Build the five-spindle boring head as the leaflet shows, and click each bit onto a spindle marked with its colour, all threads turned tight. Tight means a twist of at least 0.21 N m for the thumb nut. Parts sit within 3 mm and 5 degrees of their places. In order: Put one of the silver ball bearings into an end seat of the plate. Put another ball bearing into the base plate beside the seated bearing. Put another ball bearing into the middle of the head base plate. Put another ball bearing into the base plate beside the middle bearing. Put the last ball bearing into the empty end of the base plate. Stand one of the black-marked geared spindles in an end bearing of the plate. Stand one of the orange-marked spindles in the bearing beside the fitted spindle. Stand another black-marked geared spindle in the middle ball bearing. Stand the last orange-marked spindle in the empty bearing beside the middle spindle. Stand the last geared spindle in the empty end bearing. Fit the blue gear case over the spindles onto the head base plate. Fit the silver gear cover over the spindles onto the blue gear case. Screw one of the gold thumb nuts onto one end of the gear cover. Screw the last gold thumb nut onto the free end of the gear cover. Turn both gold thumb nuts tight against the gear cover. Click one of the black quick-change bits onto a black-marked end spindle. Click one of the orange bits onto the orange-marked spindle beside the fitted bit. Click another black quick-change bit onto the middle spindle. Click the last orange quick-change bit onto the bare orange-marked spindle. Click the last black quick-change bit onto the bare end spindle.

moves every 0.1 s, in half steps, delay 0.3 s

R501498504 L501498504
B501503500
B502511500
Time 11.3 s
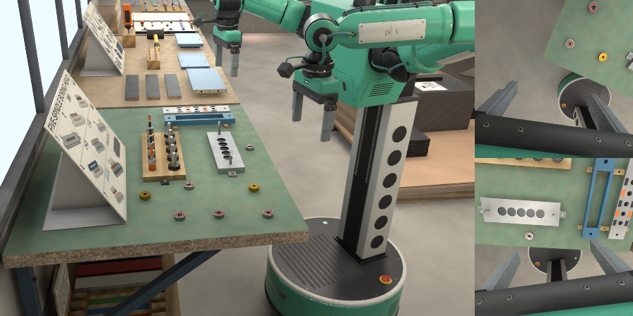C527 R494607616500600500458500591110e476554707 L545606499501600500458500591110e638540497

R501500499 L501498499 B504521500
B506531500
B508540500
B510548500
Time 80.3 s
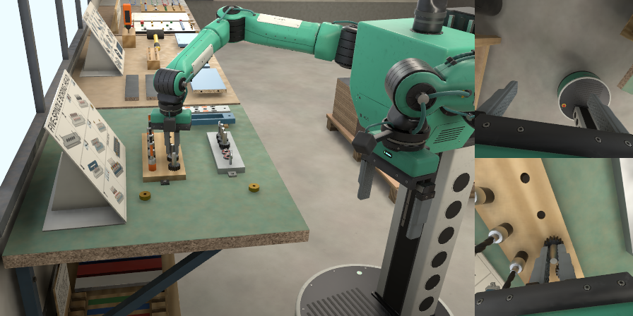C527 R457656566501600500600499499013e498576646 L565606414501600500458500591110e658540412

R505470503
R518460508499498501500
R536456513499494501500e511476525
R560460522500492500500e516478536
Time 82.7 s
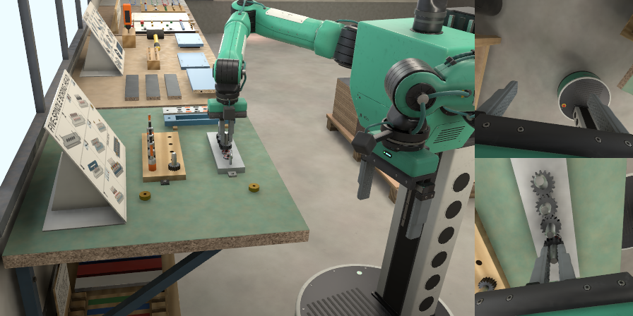C527 R496651579500600500598500519013e509574669 L565606414501600500458500591110e658540412

hold
hold
R500504503500500500514
hold
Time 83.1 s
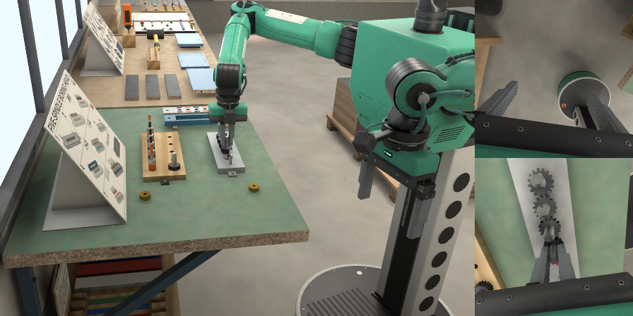C527 R496654579500600500598500519013e509575668 L565606414501600500458500591110e658540412

hold
hold
R503494500
R503480500e500488500
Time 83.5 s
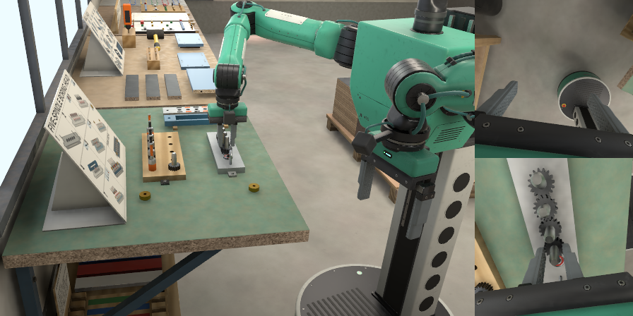C527 R496655580500600500598500519027e509575668 L565606414501600500458500591110e658540412

R500464500e501480499
R495442497
R485428489
R463436474
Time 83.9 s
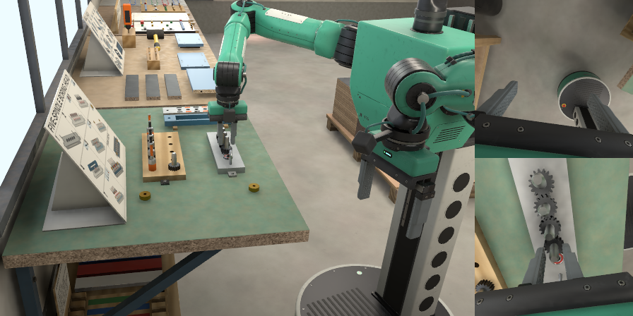C527 R496652579500600500598500519027e509574668 L565606414501600500458500591110e658540412

R442456456500500500503
R427480445e466484431
R421500442e465488424
R420508440
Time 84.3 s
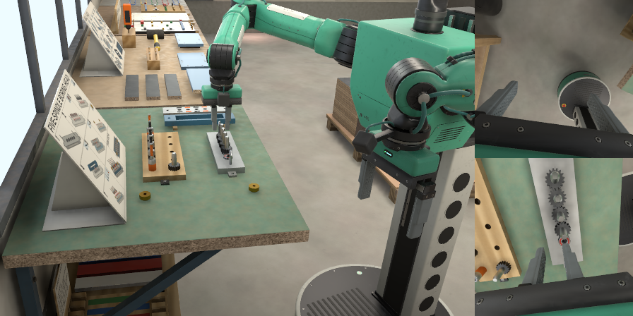C527 R490639575500600500598500519029e508569666 L565606414501600500458500591110e658540412

R421514442
R425520446
R435526451
R458528468
